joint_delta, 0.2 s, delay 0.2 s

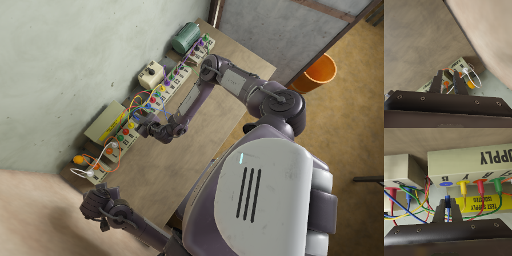R joints 57 21 -126 81 30 -62 98, 537 -60 919, 86 0 -51, 0 100 0, 12. L joints -17 1 2 129 9 -100 -54, 386 249 1050, 21 0 -98, 68 71 15, 24. Torso joints 928. Base. Camera 173 60 1939, 11 -23 -97, -80 -59 5

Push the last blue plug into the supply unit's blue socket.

R495493495488503499498488 L501500500500500500500500 B500500500
